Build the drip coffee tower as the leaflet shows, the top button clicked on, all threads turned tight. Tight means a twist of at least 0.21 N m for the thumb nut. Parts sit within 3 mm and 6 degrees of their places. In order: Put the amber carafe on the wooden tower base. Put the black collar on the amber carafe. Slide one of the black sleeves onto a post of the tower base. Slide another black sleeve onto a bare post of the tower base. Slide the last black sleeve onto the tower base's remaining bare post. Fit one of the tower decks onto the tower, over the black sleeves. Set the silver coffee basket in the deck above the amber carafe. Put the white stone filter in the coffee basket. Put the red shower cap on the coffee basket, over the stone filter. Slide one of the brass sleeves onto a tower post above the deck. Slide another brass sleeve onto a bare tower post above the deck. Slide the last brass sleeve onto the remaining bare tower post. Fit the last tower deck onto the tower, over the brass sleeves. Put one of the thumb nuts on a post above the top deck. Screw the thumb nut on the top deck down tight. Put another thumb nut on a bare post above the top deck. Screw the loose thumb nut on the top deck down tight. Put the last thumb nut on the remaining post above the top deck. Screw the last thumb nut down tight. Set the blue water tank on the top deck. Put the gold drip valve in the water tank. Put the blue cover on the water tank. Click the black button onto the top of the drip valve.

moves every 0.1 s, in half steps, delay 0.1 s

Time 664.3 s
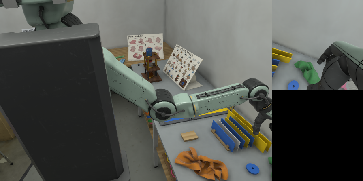C532 R633651395499600500599501489046t519512649i519601650m508552590r487548580e517603390

R500542500e499544501
R500544500e497544500
R500542500e497544500
R500542500e497544500
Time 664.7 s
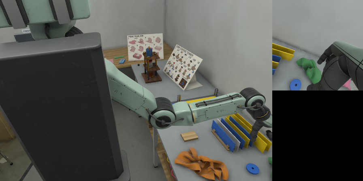C532 R633660395500600500599500489046t519512649i519601650m508552590r487548580e517613390

R500542500e497544500
R500542500e497544500
R500542500e497544500
R499540501e497544500
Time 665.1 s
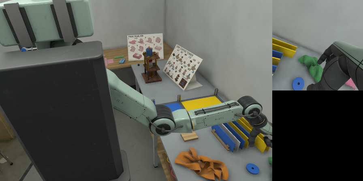C532 R633670395500600500599500489046t519512649i519601650m508552590r487548580e517622390

R497542500e497544500
R499544499e497542500
R500542500e500542500
R500540500e500542500
